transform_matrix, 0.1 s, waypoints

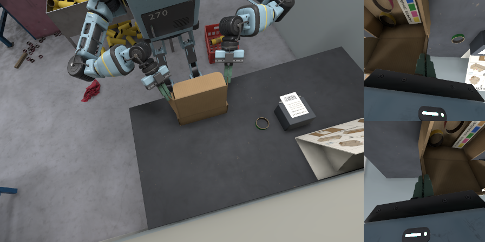R 521 -113 988, 62 24 -75, -40 92 -3, 2. L 522 151 987, 63 -23 -74, 37 93 3, 2. Base. Camera 984 -81 1692, -43 0 -90, 25 96 -12
right matrix: -0.675 -0.397 0.621 0.521 -0.316 0.917 0.242 -0.113 -0.666 -0.033 -0.745 0.988; gripper: 0.002
left matrix: -0.681 0.372 0.631 0.522 0.294 0.928 -0.230 0.151 -0.671 0.029 -0.741 0.987; gripper: 0.002
base: 0.000 0.000 0.000

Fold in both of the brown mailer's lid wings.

right matrix: -0.716 -0.041 0.697 0.511 -0.034 0.999 0.024 -0.094 -0.697 -0.007 -0.717 0.978; gripper: 0.000
left matrix: -0.712 0.023 0.702 0.512 0.012 1.000 -0.021 0.133 -0.702 -0.006 -0.712 0.982; gripper: 0.000
